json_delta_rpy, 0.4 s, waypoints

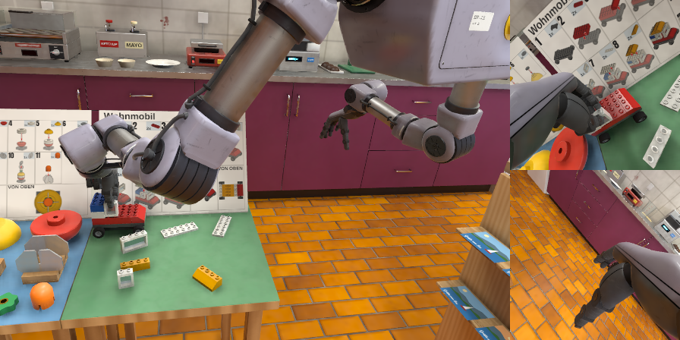R 491 -317 148, 0 0 -100, 100 0 0, 96, tips 15 -12 123, 26 105 124, 5 106 125, -16 106 122, -40 102 103. L 472 446 97, 1 -3 -100, -93 36 -2, 9, tips 16 -34 124, 21 -59 126, 5 -58 125, -12 -43 56, -28 -40 51. Base. Camera -393 585 597, 76 -49 -43, -52 -85 7

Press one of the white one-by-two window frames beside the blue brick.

{"right": {"position": {"x": -0.1, "y": 0.2, "z": -0.1}}, "left": {"position": {"x": -1.4, "y": 0.8, "z": -0.6}, "grip": 0.00, "thumb": {"thumb_x": 5.6, "thumb_y": -35.4, "thumb_z": -18.7}, "index": {"index_x": -2.0, "index_y": 21.4, "index_z": -9.2}, "middle": {"middle_x": 0.0, "middle_y": 17.0, "middle_z": -9.1}, "ring": {"ring_x": 0.1, "ring_y": 0.0, "ring_z": -0.1}, "little": {"little_x": 0.2, "little_y": -0.1, "little_z": -0.1}}}
